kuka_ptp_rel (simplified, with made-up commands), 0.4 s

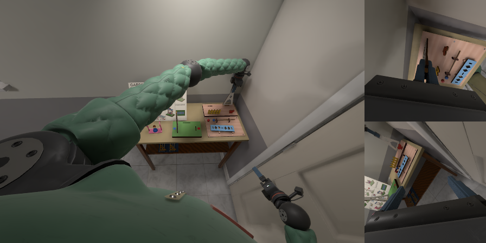R joints -38 28 3 137 27 -41 40, 456 -299 115, 77 29 -57, -12 -81 -58, 110. L joints 80 0 -100 32 93 -76 -33, 1038 -33 188, 0 0 -100, -91 -42 0, 6. Torso joints 872. Base. Head 23 52. Camera 131 25 818, 56 25 -79, 39 -92 -1

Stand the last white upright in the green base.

R: PTP_REL {A1 0.02, A2 -0.04, A3 -0.04, A4 -0.03, A5 -0.05, A6 0.01, A7 -0.02}
L: PTP_REL {A1 2.61, A2 6.14, A3 0.24, A4 12.63, A5 -1.03, A6 -1.13, A7 0.72}
L: GRIP(0.0)
